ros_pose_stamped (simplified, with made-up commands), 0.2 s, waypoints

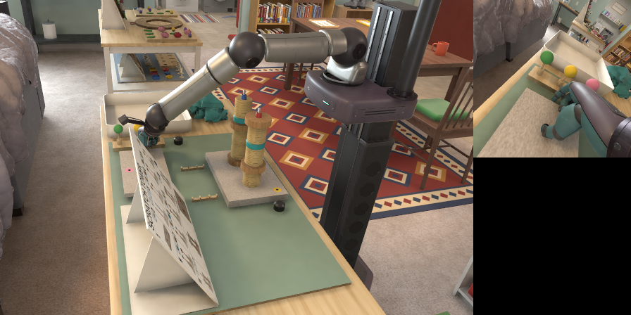R 692 -191 34, 17 -2 -98, -1 -100 2, 37, tips 15 11 125, 15 84 125, 7 43 74, -10 41 66, -21 39 59. Base. Camera 794 1063 773, -30 -81 -51, -95 31 8
pose: {position: {x: 0.6920, y: -0.1913, z: 0.0337}, orientation: {x: 0.996, y: -0.005, z: 0.087, w: 0.009}}
gripper: {position: 0.0371}
thumb: {thumb_x: 0.0150, thumb_y: 0.0112, thumb_z: 0.1247}
index: {index_x: 0.0150, index_y: 0.0835, index_z: 0.1254}
middle: {middle_x: 0.0066, middle_y: 0.0433, middle_z: 0.0743}
ring: {ring_x: -0.0098, ring_y: 0.0405, ring_z: 0.0660}
little: {little_x: -0.0210, little_y: 0.0395, little_z: 0.0595}
base: {forward: 0.0000, left: 0.0000, turn_left: 0.000}

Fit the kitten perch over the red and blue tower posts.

pose: {position: {x: 0.6919, y: -0.1909, z: 0.0319}, orientation: {x: 0.996, y: -0.005, z: 0.087, w: 0.009}}
gripper: {position: 0.0380}
thumb: {thumb_x: 0.0148, thumb_y: 0.0103, thumb_z: 0.1247}
index: {index_x: 0.0152, index_y: 0.0841, index_z: 0.1253}
middle: {middle_x: 0.0066, middle_y: 0.0433, middle_z: 0.0745}
ring: {ring_x: -0.0098, ring_y: 0.0405, ring_z: 0.0661}
little: {little_x: -0.0215, little_y: 0.0395, little_z: 0.0589}
base: {forward: -0.0001, left: 0.0000, turn_left: 0.000}
